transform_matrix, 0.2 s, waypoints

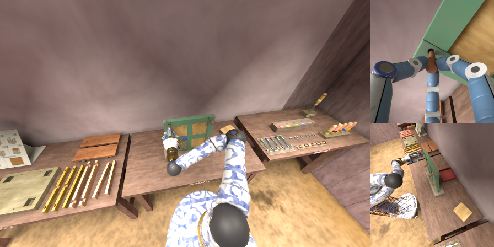R 569 139 376, 100 0 3, 3 0 -100, 9, tips 0 -14 146, 10 7 145, -8 6 145. Base. Head -10 43. Camera 22 136 937, 72 -13 -68, -18 -98 0
matrix: 0.000 0.028 1.000 0.569 -1.000 -0.001 0.000 0.139 0.001 -1.000 0.028 0.376; gripper: 0.009; thumb: 0.000 -0.014 0.146; index: 0.010 0.007 0.145; middle: -0.008 0.006 0.145
base: 0.000 0.000 0.000
head: -0.178 0.750

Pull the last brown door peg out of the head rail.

matrix: -0.001 0.028 1.000 0.568 -1.000 -0.001 -0.001 0.139 0.000 -1.000 0.028 0.376; gripper: 0.028; thumb: 0.000 0.016 0.126; index: -0.021 -0.014 0.117; middle: 0.022 -0.014 0.116
